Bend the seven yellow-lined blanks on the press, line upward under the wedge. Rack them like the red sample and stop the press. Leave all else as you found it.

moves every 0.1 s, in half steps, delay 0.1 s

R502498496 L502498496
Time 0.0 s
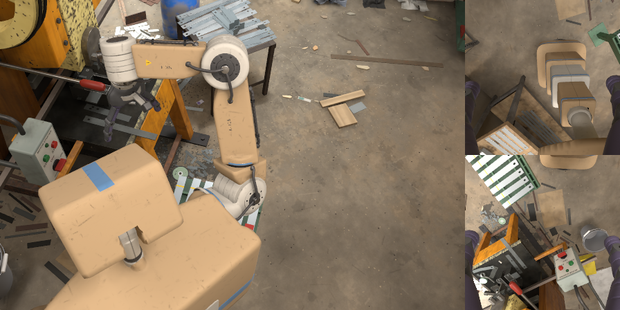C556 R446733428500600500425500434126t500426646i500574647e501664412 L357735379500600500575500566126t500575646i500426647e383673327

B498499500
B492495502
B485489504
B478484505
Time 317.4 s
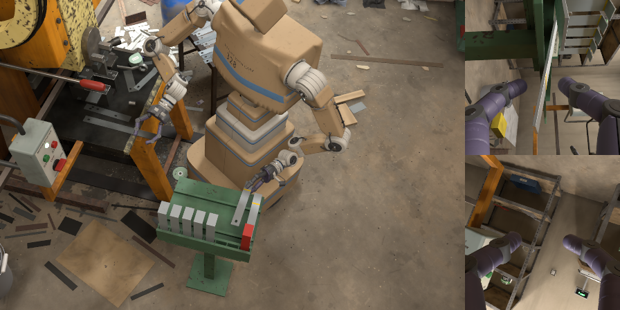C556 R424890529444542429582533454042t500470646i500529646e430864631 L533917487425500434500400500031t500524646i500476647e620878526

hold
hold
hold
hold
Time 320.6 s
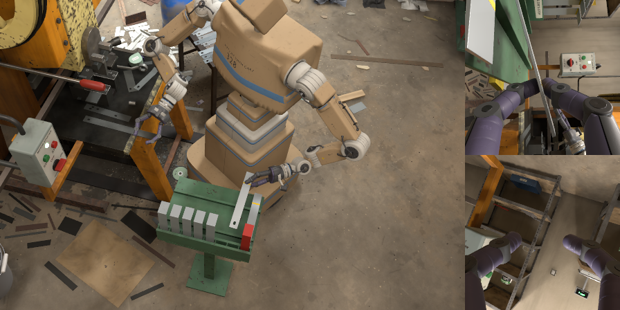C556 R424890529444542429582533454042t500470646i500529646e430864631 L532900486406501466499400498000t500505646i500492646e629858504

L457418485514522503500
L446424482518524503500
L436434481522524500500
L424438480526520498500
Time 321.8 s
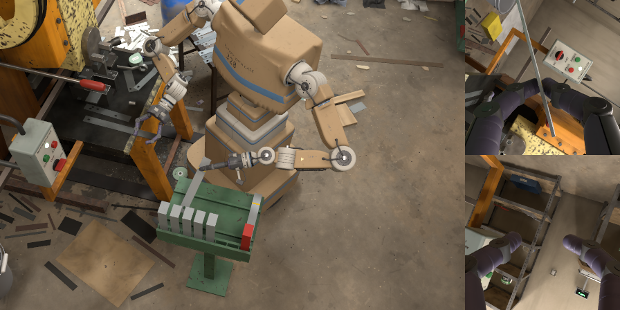C556 R424890529444542429582533454042t500470646i500529646e430864631 L486865478403523489488419442000t500505646i500492646e609848483

L403464490535488485500
L405466492537488485500
L409470497537486487500
L414472501535486489500
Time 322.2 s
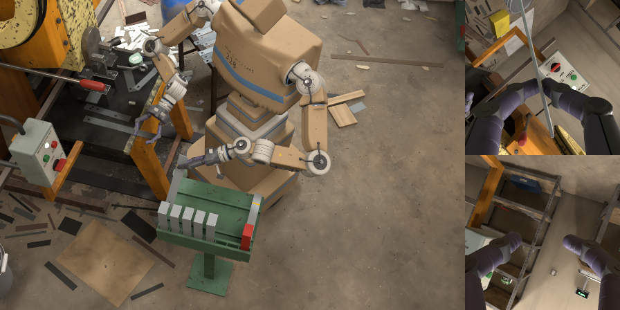C556 R424890529444542429582533454042t500470646i500529646e430864631 L466857476407536488486439422000t500505646i500492646e584848476

L422478506535486491500e422470498
L429482514536484493500e430472504
L433488519536482495500
L440494525534480497500
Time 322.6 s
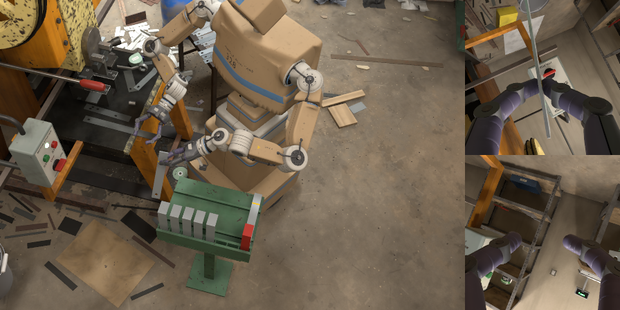C556 R424890529444542429582533454042t500470646i500529646e430864631 L450853478411544489493462408000t500505645i500492646e563841477

L448500530532478499500
L453504536532478501500
L455506538532476501500
L457508540532476503500
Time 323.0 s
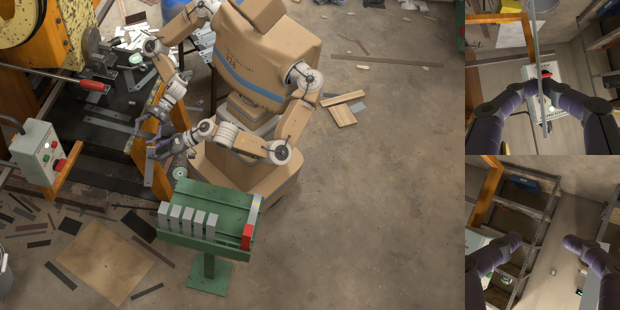C556 R424890529444542429582533454042t500470646i500529646e430864631 L441853483413547487505482402000t500505645i500492646e549840482

L459508541532476503500
L461510543532476503500
L461510543530478504500
L461510543532476503500
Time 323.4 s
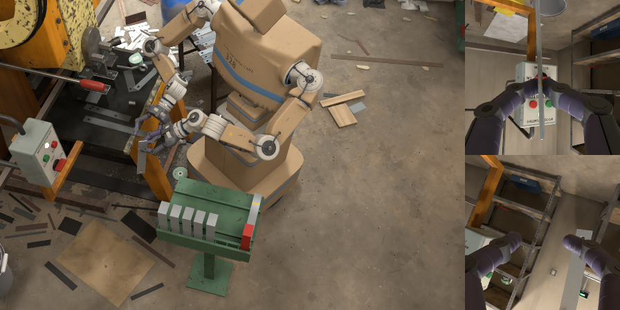C556 R424890529444542429582533454042t500470646i500529646e430864631 L432854493415550483525509404000t500505645i500493646e539842489

L461510541533476505500
L459510541531476506500
L461510541530478504500
L465510539528480502500
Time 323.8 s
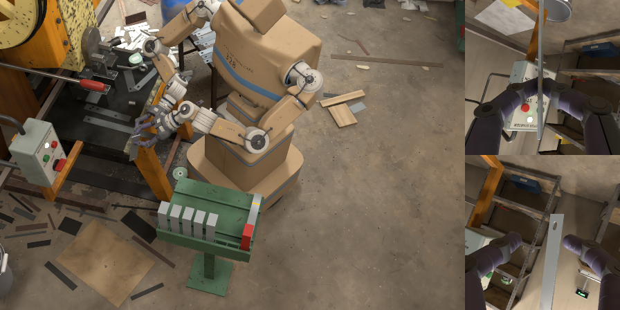C556 R424890529444542429582533454042t500470646i500529646e430864631 L424856502417551480540531414000t500505645i500492646e531844498

L470508530522484502500
L476506524518486503500
L481506516512490503500t500473482i500540469
L487504509506494502500
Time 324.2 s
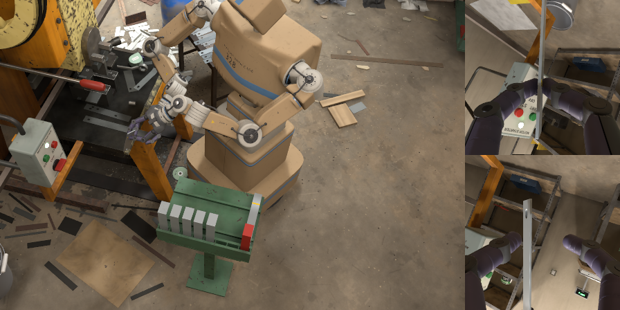C556 R424890529444542429582533454042t500470646i500529646e430864631 L420857507418553479548544424000t500505645i500492646e525845506

hold
L494502502502500500500
hold
hold
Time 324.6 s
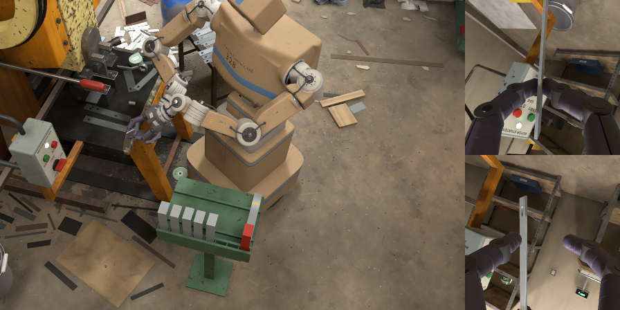C556 R424890529444542429582533454042t500470646i500529646e430864631 L419858509418554478550547427000t500505645i500492646e524844507

L496502500
hold
hold
hold
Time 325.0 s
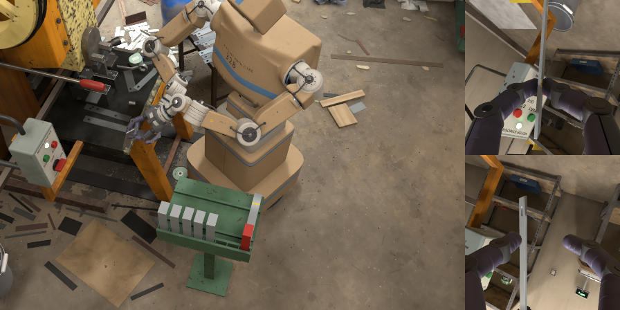C556 R424890529444542429582533454042t500470646i500529646e430864631 L419857509418554478550547427000t500505645i500492646e524844507

hold
hold
hold
hold
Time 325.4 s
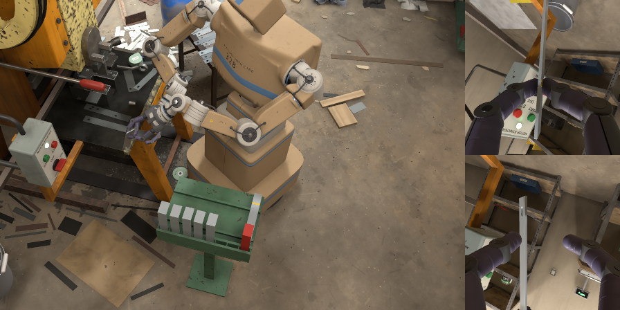C556 R424890529444542429582533454042t500470646i500529646e430864631 L419857509418554478550547427000t500505645i500492646e524845507

hold
hold
R487506493500506502500t500505500i500496500
R477510488498512506500
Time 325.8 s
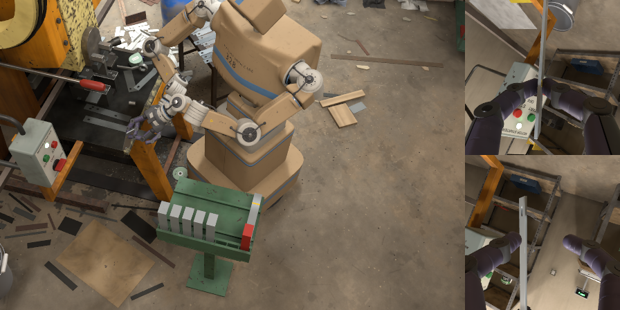C556 R424890529443542429582533454042t500470646i500529646e430864631 L419857509418554478550546427000t500505645i500492646e524845507

R465512483497520510500t500505500i500496500
R456514479495524512500t500505500i500496500
R456512475495520510500t500505500i500496500
R458514475496514506500t500505500i500496500
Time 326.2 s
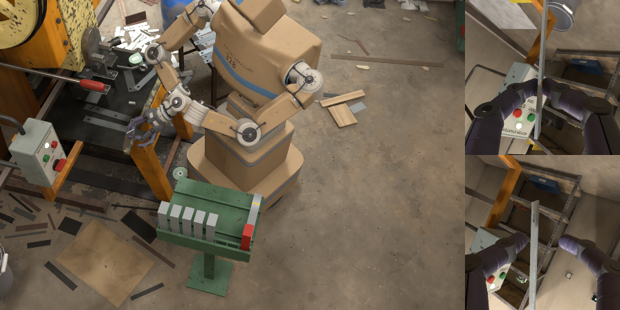C556 R417891526431535437572538442030t500477646i500524646e433864621 L419858508418554478550547427000t500505645i500492646e524844507

R464512481498508502500t500505500i500496500
R473512486t500505500i500496500
R479510490t500505500i500496500
R488508495t500505500i500496500
